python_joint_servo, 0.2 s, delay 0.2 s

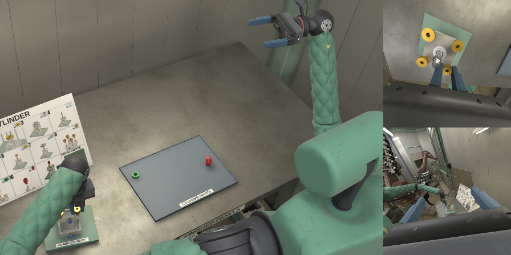R joints 42 18 1 111 -79 86 -24, 731 -159 681, 7 99 -7, 100 -8 -6, 110. L joints 34 70 -54 113 67 -80 -137, 616 460 157, 0 0 -100, 6 -100 0, 21. Torso joints 832. Base. Camera -383 644 1656, 60 -33 -73, -37 -92 12
right.servo_j([0.737, 0.311, 0.012, 1.939, -1.373, 1.500, -0.420])
right.gripper.move(0.110)
left.servo_j([0.586, 1.224, -0.936, 1.981, 1.163, -1.400, -2.390])
left.gripper.move(0.021)
torso.move(0.832)
base.move(0.000, 0.000, 0.000)

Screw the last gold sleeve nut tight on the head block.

left.servo_j([0.604, 1.230, -0.959, 1.979, 1.171, -1.390, -2.710])
left.gripper.move(0.036)
